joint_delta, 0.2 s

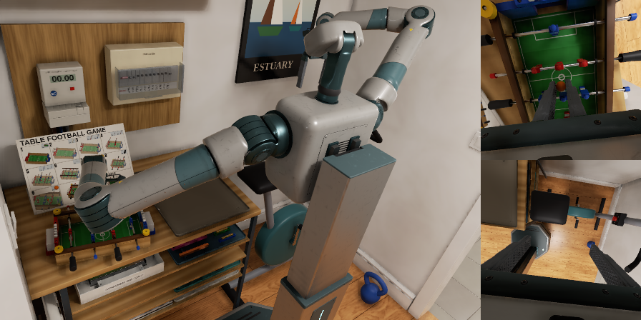R joints -15 131 22 117 127 -75 35, 462 -386 1377, 0 0 -100, 0 -100 0, 128. L joints 22 65 -39 92 -114 77 -83, 491 546 911, 0 -1 -100, -98 18 0, 20. Torso joints 916. Base. Camera -569 806 1903, 65 -54 -53, -57 -81 14

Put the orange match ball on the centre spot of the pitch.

L499498499500497498501480 B500500500
